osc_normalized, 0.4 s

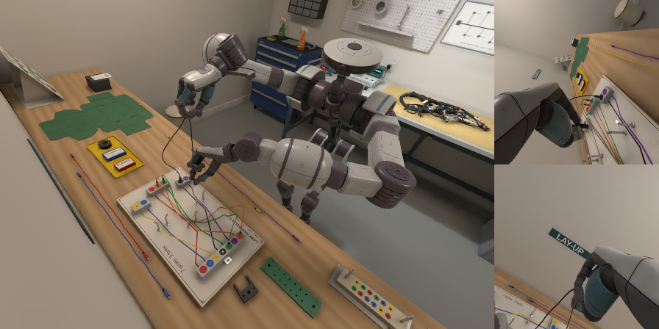R 873 -159 411, 42 0 -91, 91 1 42, 0, tips 24 51 134, 28 65 135, 9 56 79. L 878 -133 170, 62 -9 -78, 0 99 -12, 0, tips 22 -44 153, 24 -72 155, 9 -54 86. Base. Camera 1207 352 777, -59 -45 -67, -68 72 11

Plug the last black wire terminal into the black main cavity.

[0.000, 0.000, 0.000, 0.000, 0.000, 0.000, 1.00, 0.000, 0.000, 0.000, 0.000, 0.000, 0.000, 0.000, 0.000, 0.000, 0.000, 0.000, 0.000, 0.000, 0.000, 0.000, 0.90, 0.002, 0.006, 0.000, 0.003, -0.004, -0.001, 0.000, 0.001, 0.002, 0.000, 0.000, 0.000]
